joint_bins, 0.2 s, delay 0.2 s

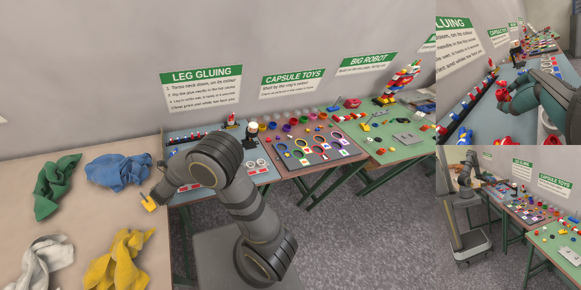R joints -32 31 16 121 92 -78 44, 469 145 876, 90 0 -43, 0 -100 0, 10, tips 12 24 104, 13 56 105, 6 38 54. Torso joints 471. Base. Head -15 48. Camera 21 139 1442, 64 -17 -75, -26 -97 0

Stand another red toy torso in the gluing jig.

128 129 128 127 128 128 128 0 128 128 128 128 128 128 128 128 128 128 101 128 128 128 128
